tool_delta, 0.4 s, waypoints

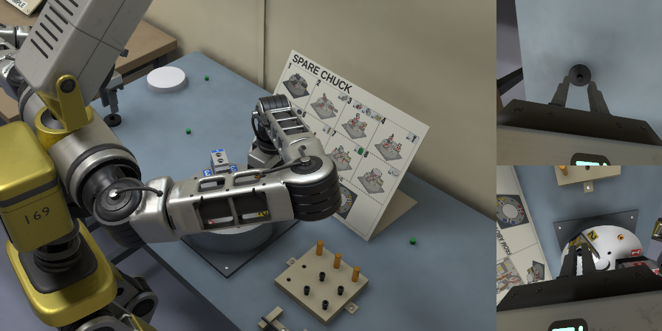R 46 890 895, 0 100 0, -65 0 -76, 10. L -402 973 1312, 0 100 0, 70 0 -72, 34. Base. Camera 1032, 0 68 74, 100 1 0

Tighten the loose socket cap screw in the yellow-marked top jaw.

R497503500500499569490 L501499501499500501500 B500500500
